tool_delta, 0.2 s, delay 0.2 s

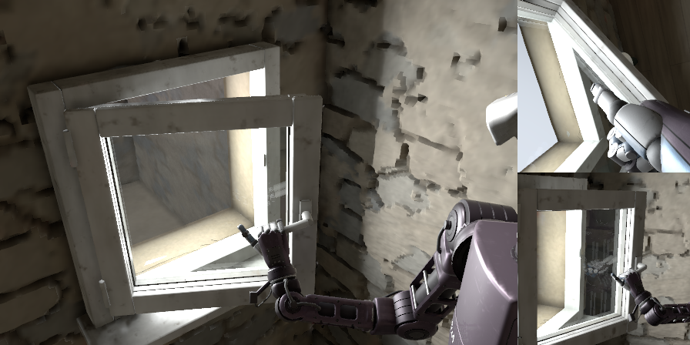R -6 635 921, -14 -8 99, -22 -97 -11, 0, tips 60 78 66, 18 31 50, 4 33 45, -10 33 47, -24 39 59. Camera 1898, -1 47 88, 100 2 0

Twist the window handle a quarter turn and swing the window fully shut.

R495539504502495532500t494503501i501504499m500504500r500501497l500500499
